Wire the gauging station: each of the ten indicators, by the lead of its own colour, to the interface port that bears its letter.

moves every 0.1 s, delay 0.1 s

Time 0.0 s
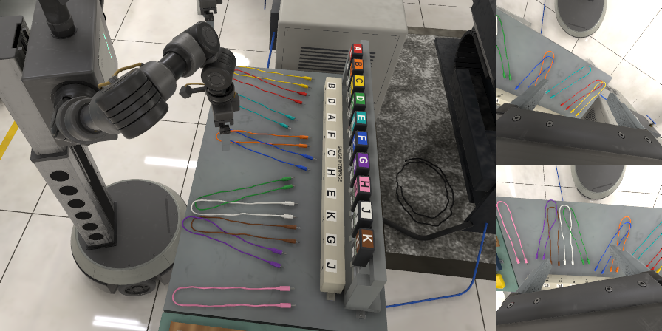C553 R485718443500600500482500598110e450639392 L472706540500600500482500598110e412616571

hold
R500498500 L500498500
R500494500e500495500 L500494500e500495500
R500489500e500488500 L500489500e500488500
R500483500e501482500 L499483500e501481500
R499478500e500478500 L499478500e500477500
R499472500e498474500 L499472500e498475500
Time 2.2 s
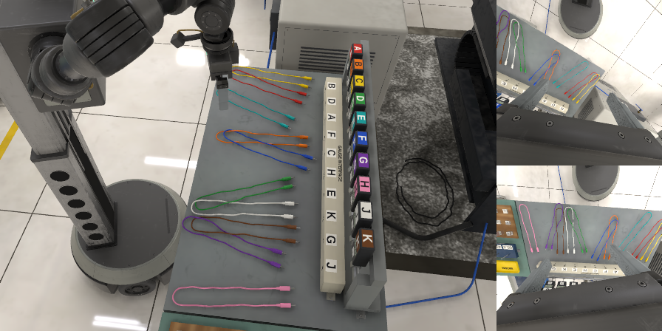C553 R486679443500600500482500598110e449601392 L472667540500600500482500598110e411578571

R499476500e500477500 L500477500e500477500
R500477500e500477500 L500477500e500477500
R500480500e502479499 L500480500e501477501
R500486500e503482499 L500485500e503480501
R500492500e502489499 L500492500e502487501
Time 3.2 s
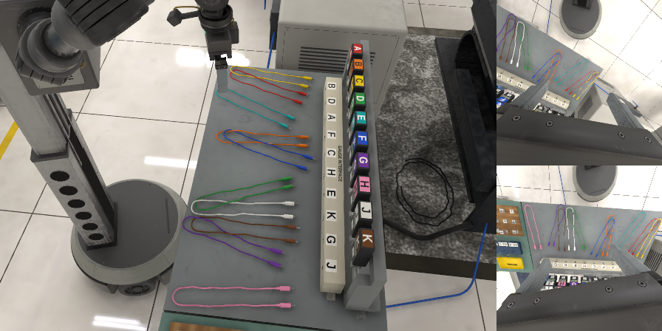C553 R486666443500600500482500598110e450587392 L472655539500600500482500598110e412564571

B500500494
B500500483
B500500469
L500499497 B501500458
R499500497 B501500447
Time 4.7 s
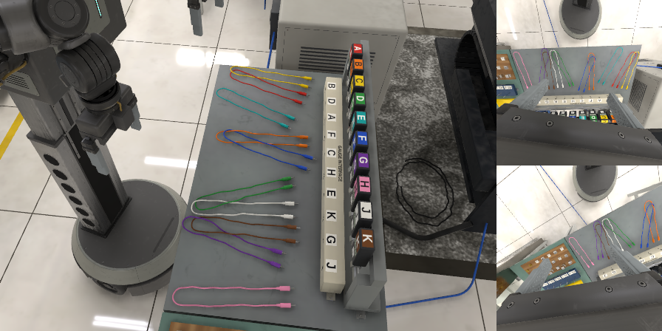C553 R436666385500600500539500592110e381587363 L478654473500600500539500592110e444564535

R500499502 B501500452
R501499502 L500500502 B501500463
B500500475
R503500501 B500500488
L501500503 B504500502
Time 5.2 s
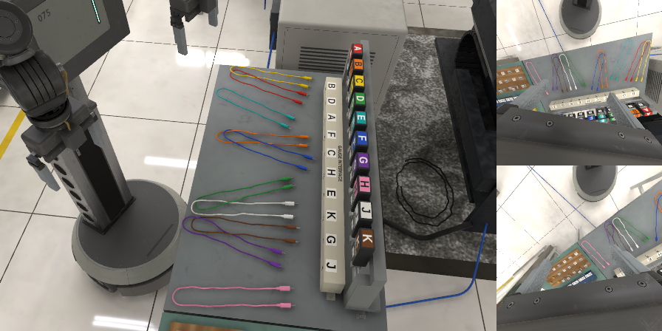C553 R420666376500600500552500585110e360587362 L474655458500600500552500586110e450564522

L501500503 B512500518
B523501535
R506501500 L506502500 B533501550
R509502499 B541502561
L508502500 B547503569
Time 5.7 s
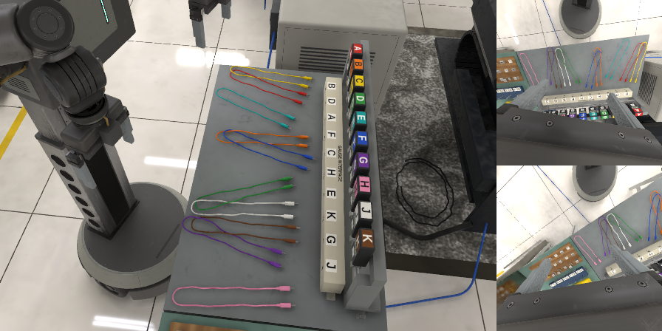C553 R441666378501600499543500591110e378587358 L485654465501600500542500591110e455564524

R505501501 B550503574
B549503571
B545503567
B539502558
R496498501 B531502545
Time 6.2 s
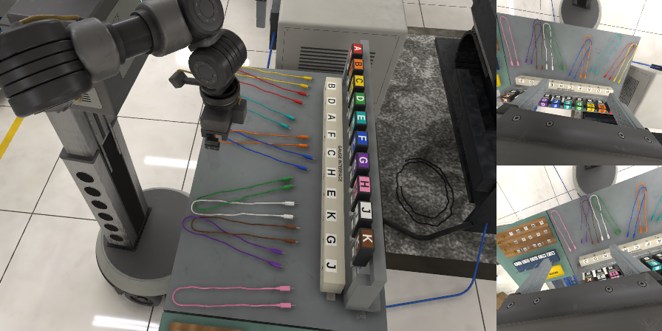C553 R494666391500600500518500598110e436587356 L515655487499600500518500598110e467564536

B522501532
R496499498 L496499498 B510501515
R494499497 L495499497
hold
hold
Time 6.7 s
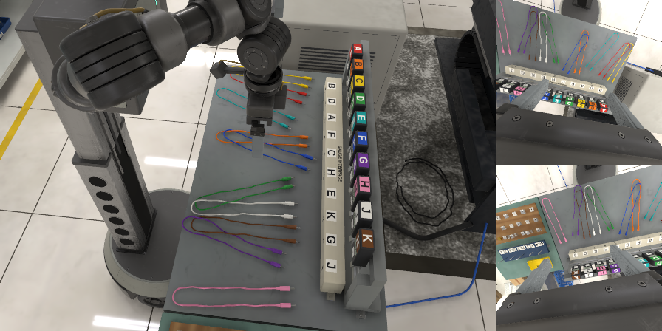C553 R508666398500600500511501599110e458587359 L521655494499600500510500599110e472564541

hold
hold
hold
hold
hold
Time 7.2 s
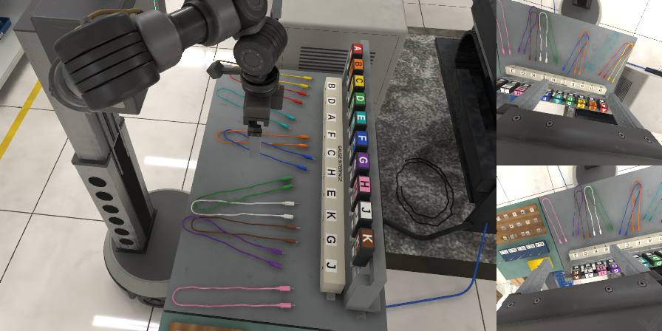C553 R507666398500600500510500599110e458587358 L521655494500600500510500599110e472564541

hold
B500500500
L501501500500499500500
L503502501500498500500
L503503500499495500500
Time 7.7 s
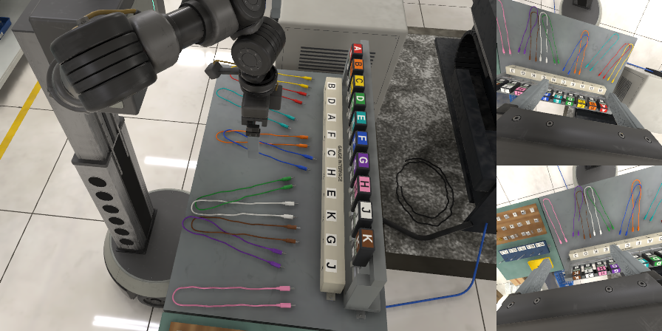C553 R506666397500600500510500599110e458587358 L520655494500600500510500600110e472564541

L502504500499493500500
L502505499499491500500
L503507499499489499500
L504508498498486499500
L505510498498484499500
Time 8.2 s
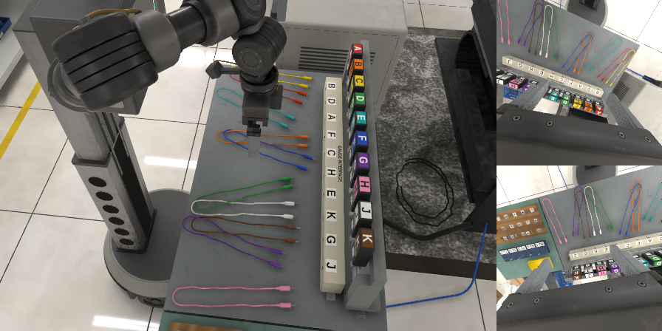C553 R506666397500600500510500599110e458587358 L522657494501600499496501600110e474565542

L507511499498482500500
L507512499497479500500e511506503
L507512498497477500500
L507514498496475500500
L508515498496473500500
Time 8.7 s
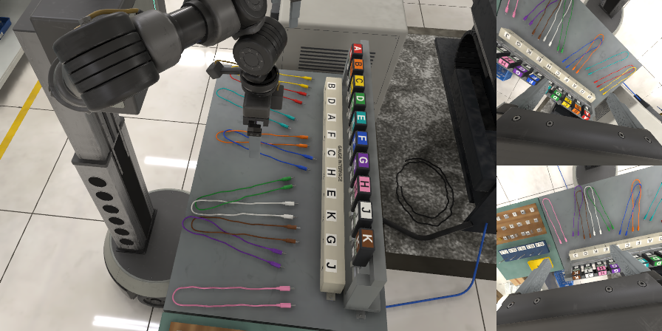C553 R507666397500600500510500599110e458587358 L525662493502600495467505594110e479568544

L509516498496471500500
L509517498496470500500
L509519498495468501500
L508519498495466501500
L509520499495464502500e517513506
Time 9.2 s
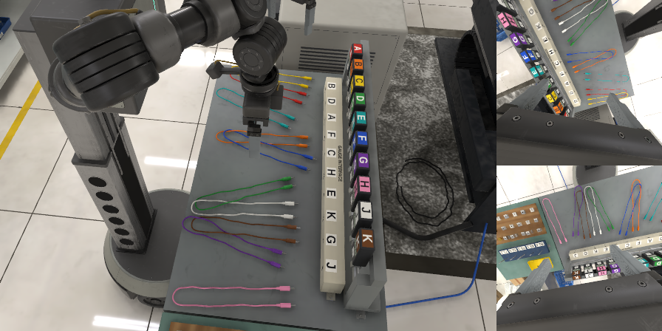C553 R507666397500600500510500599110e458587358 L529670492505599490427510568110e488574547

L509520499494463502500e516514507
L509521499493461503500
L509522499493460503500
L509523500493458503500
L509523500492458504500
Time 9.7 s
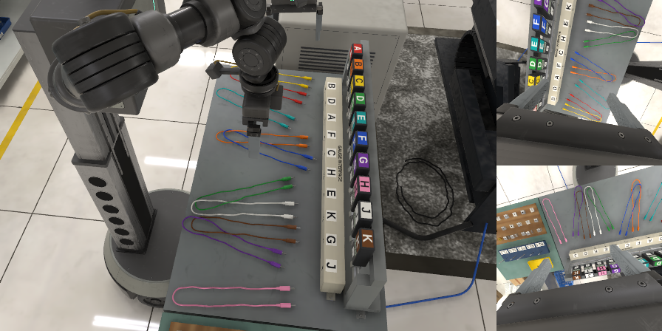C553 R507666397500600500510500599110e458587358 L534681491509598484401510504110e496581551

L508523500491457505500
L508523501491456505500
L508523502491455505500
L508523503490455506500
L508523503489454506500
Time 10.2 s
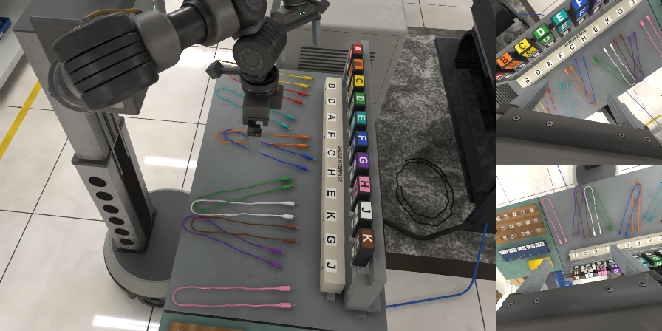C553 R507666397500600500510500599110e458587358 L538692492515597479423498436110e505592556

L507523503489454507500
L506523504489454507500
L506523504489454507500
L506523506488454507500
L505523506487454507500
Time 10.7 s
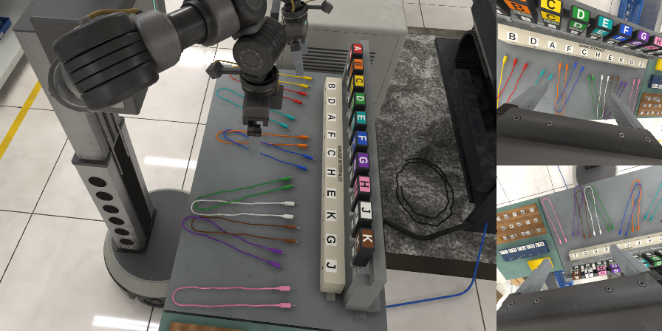C553 R507666397500600500510500599110e458587358 L541703494522595476489478403110e512603561

L505522507487455507500
L504521507487455508500
L504521508486456508500e509528512
L503520509486457507500e508529513
L503519509486458507500
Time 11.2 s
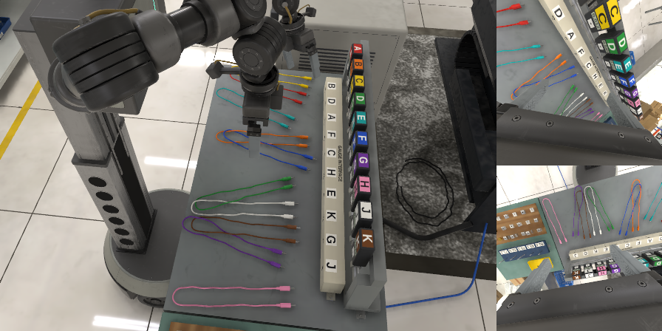C553 R507666397500600500510500599110e458587358 L543714497529592474559461429110e517616566

L502519509486459507500
L502518509486460506500
L501518510486462506500
L501516510486463506500e503526511
L501515510486464506500e502525512
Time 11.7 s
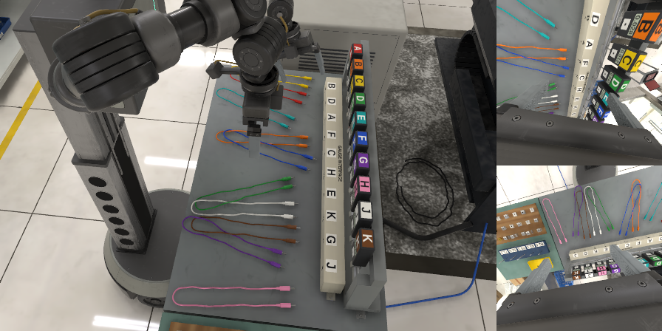C553 R507666397500600500510500599110e458587358 L544723501537590475591460490110e520628571

L501515510486466505500
L500514510486468504500
L499513510487469504500
L499512510487471504500
L500511509488473504500
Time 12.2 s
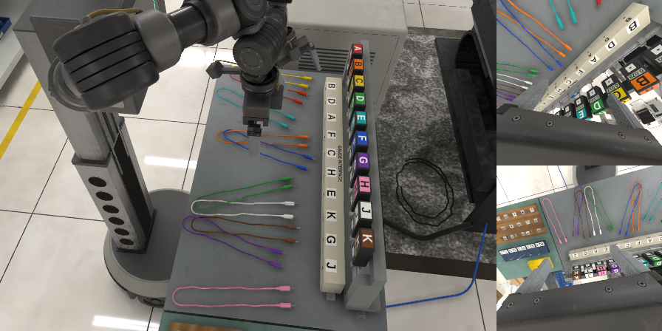C553 R507666397500600500510500599110e458587358 L544729506543587477583472548110e520638576

L499510508489475503500
L499509508489477503500e499516507
L499508508490479502500e499518508
L499508508491481502500e498515507
L499506506492484502500
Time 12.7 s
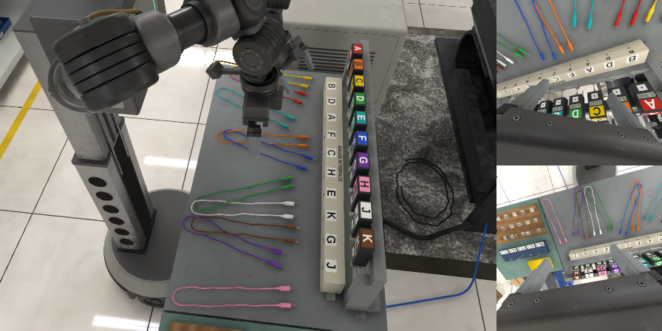C553 R507666397500600500510500599110e458587358 L544734510548585479558487580110e520646580

L499506506493486502500
L499504505493487501500
L499504504494489500500
L499504503496492500500
L500503503497494501500
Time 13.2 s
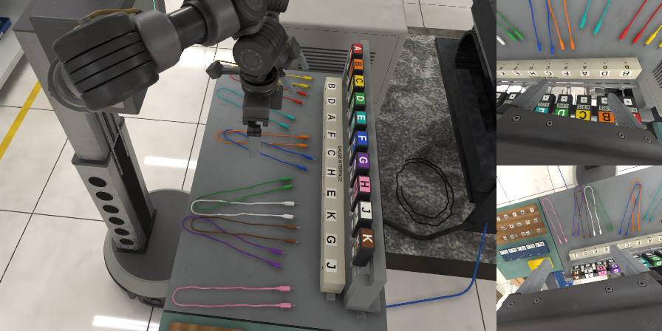C553 R507666397500600500510500599110e458587358 L544736512550584480541497591110e519650582

L500501502498496501500
hold
hold
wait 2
R500499498500501499500
R500499493500502499500
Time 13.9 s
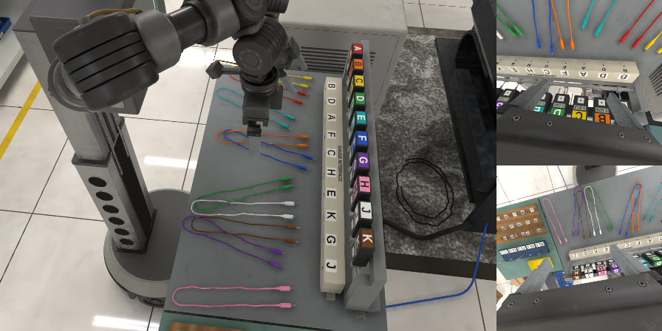C553 R507666397500600500510500599110e458587358 L544737513551584481535500594110e519651582

R500498488501503498500
R500497482501505496500e483500491
R499496477501507495500e477499488
R498497473501508494500e473500486
R497497469502509493500e471504481
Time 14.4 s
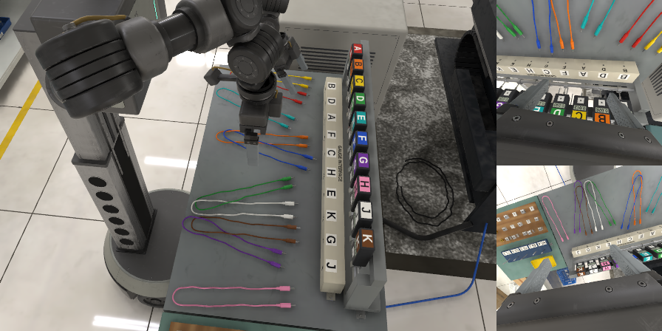C553 R507665391505600501517499599110e452587355 L544737513551584481535500594110e519651582

R496498466503510492500e466507479
R495499463504511492500e463511477
R493502462505512491500e460515476
R492505461506512491500e459519475
R491509463507512490500e458524475
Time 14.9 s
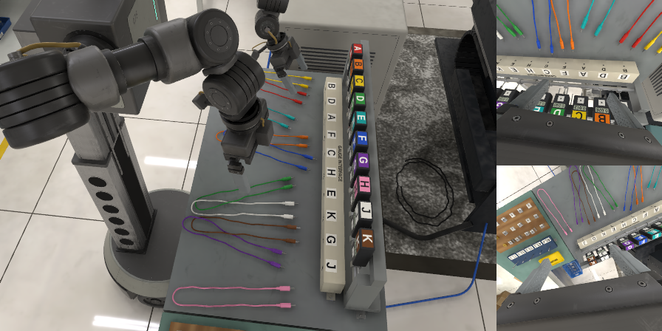C553 R505665375518598504533490594110e436591345 L544737513551584481535500594110e519651583

R491514466508512490500e459531475
R492519470509512490500e461537475
R493525474510512491500e465543475
R496531479511512491500e470549476 L500500500
R499538485511510492500e476554478
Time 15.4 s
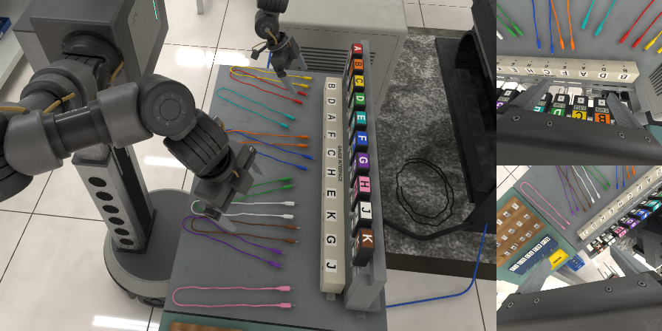C553 R501672359535593513547470583110e417607332 L544737513551584481535500594110e519651582

R502544492511509493500e484557482
R505549498510508495500
R508552505509507497500e502559488
R510554512507505499500e509557490
R513555520505503500500e517555494
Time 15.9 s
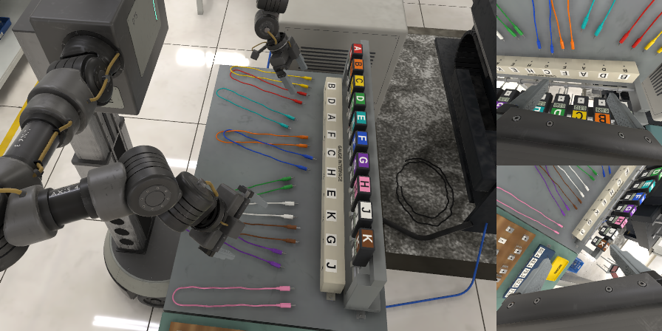C553 R502693355547585523554451568110e410634323 L544737513551584481535500594110e519651582

R515554529504500500500e525553497 Le500500499
R517552536503498501500e531549500
R519547543501496500500e537545504
R519542548499494501500e544538507
R518538551497492501500e548531510
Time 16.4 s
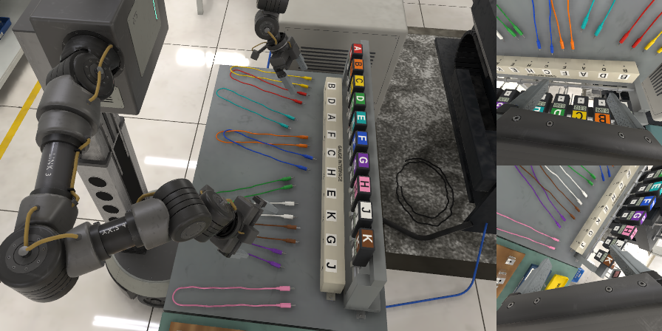C553 R510718369547583529554447565110e423659323 L544737513551584481535500594110e519651582

R519532552495490500500e552524513
R517528551493489499500e552518515
R515523548492488498500e551511517
R514519544490488497500e552504519
R512514538488488497500e552497521
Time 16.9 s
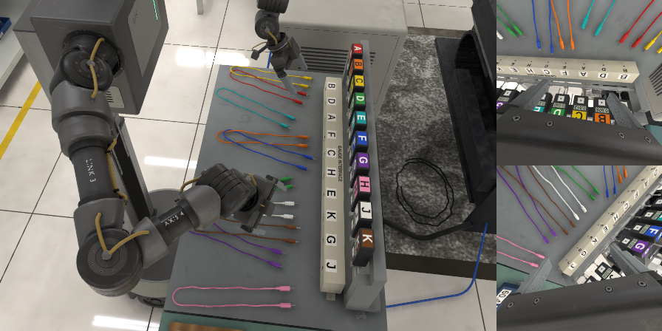C553 R519733393543586529542452577110e447670329 L544737513551584481535500594110e519651582

R511511533487488496500e549492522
R511508527487488496500e545488522
R510506521486488495500e541485522
R510504515486489495500e537483521
R510501511486490494500e534480522
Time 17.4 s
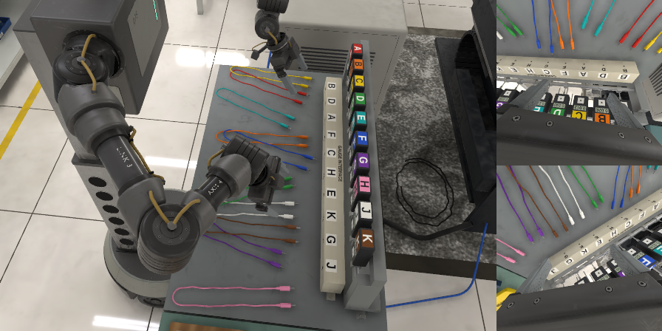C553 R524739408543588520523468592110e469667339 L544737513551584481535500594110e519651582

R510500507487491494500e529480521
R509498504487492494500e526481519
R508497501488493495500e522482517
R508496499489494496500e519484516
R507496498491495496500e515484513
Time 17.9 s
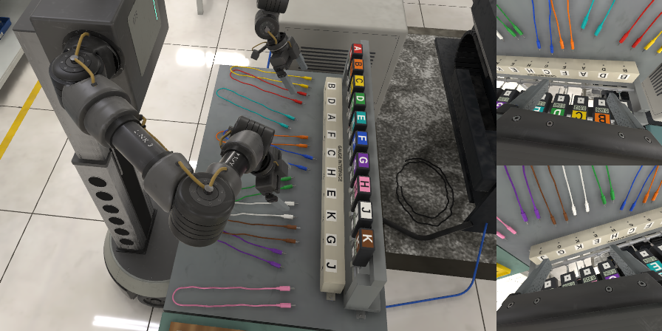C553 R528739411549587508508486599110e483658349 L544737513551584481535500594110e519651582

R506497498493496496500e511486511
R504497498494497497500
R503497499496498498500
hold
hold
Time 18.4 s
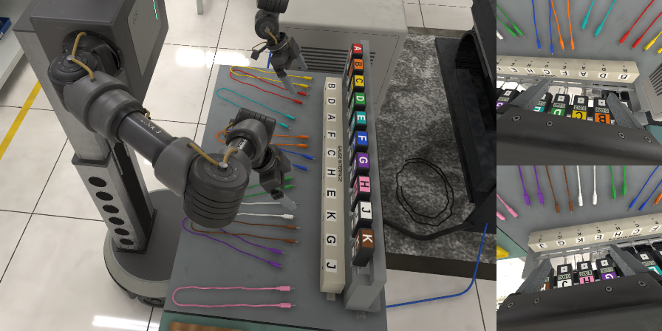C553 R532737411554584501500499600110e488652354 L544737513551584481535500594110e519651582

hold
R499507500500500500460
R497516500500501501460
R495529499500503502460e502519503
R493539500499504502460e504526507
R491548500499504502460e502533507
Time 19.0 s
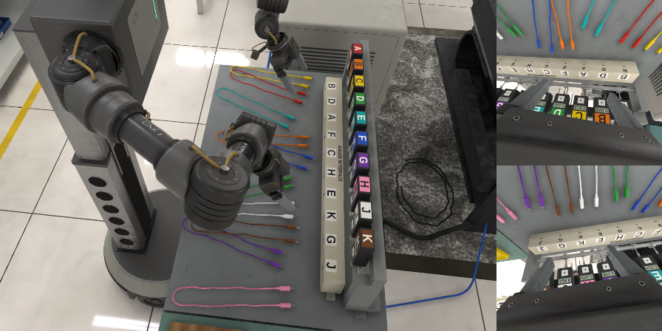C553 R531742410554584500501500600092e488656354 L544737513551584481535500594110e519651582

R491550500499504502460e499537507
R491548499500505502460e497535506
R492543500500504501473e497530506
R493532500500503501500
R496520500
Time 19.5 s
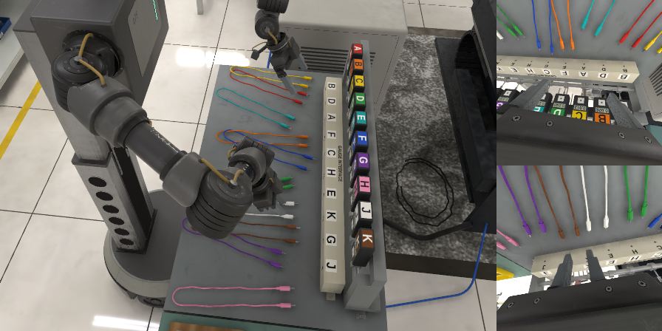C553 R527765410550586495508501600021e488672358 L544737513551584481535500594110e519651582

R497510500
R499506501
R499503500500501500500
hold
hold
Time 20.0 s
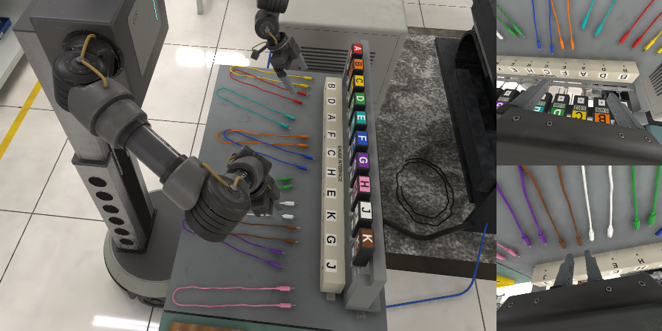C553 R526771410550586494510501599021e488676359 L544737513551584481535500594110e519651582

hold
R503506500
R507513500
R511523499501501500500
R515530499e501514508
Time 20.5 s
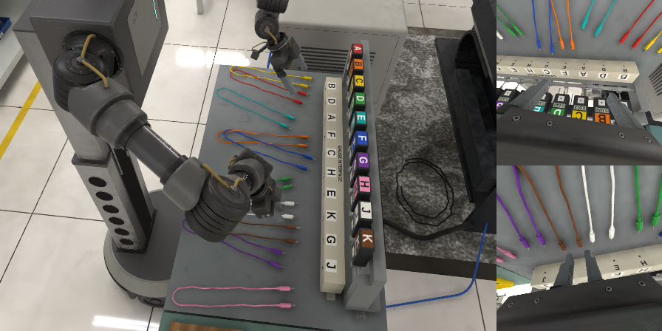C553 R528774410550586493511501599021e488678359 L544737513551584481535500594110e519651582

R516532498501501500500
R516529499
R512523499
R509516499
R505509499
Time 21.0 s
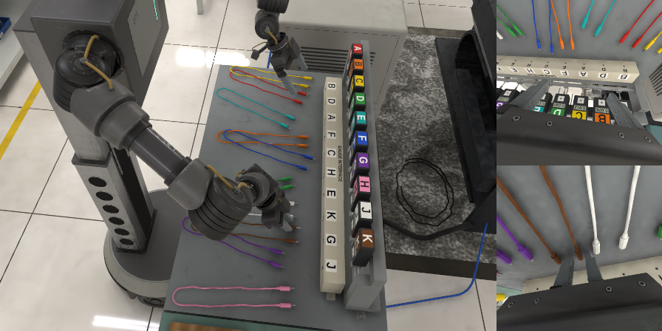C553 R534788410550587494512501599021e488685364 L544737513551584481535500594110e519651582

hold
hold
R500499500500500500478
hold
hold
hold
